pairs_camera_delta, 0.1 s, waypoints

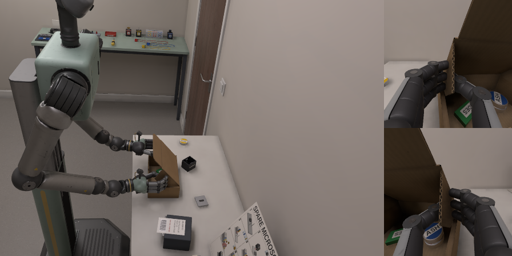R -132 240 1442, 93 -12 35, 35 58 -73, 3, tips 0 -9 144, 23 10 145, 0 12 146, -23 13 146. L -163 114 1609, 99 13 1, -7 56 -82, 0, tips 0 8 144, 23 -6 145, 0 -8 146, -23 -9 146. Base. Camera 1158, 12 -81 -58

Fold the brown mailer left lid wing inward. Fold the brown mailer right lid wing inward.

R: position x=+0 y=+0 z=+2 rotation rx=-0.1 ry=-0.4 rz=+0.0 grip=+30 thumb thumb_x=+0 thumb_y=-16 thumb_z=+1 index index_x=+0 index_y=+18 index_z=+1 middle middle_x=+0 middle_y=+16 middle_z=+0 ring ring_x=+0 ring_y=+17 ring_z=+0 | L: position x=+0 y=+3 z=-2 rotation rx=+0.2 ry=+0.2 rz=+0.6 grip=+1 thumb thumb_x=+0 thumb_y=-23 thumb_z=-14 index index_x=+0 index_y=+18 index_z=-8 middle middle_x=+0 middle_y=+13 middle_z=-6 ring ring_x=+0 ring_y=+6 ring_z=-3 | base forward=+0 left=+1 turn_left=+0.0
